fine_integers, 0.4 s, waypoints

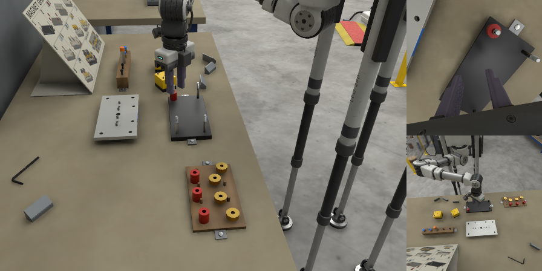R 650 107 96, 1 -1 -100, -71 -71 0, 35. Base. Camera 688 1062 608, -10 -81 -58, -99 11 2
64990,10690,9552,29001,-11990,110,3471,0,0,0

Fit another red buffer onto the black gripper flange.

63648,26699,9556,27333,-15443,6,3471,-21,-20,-2
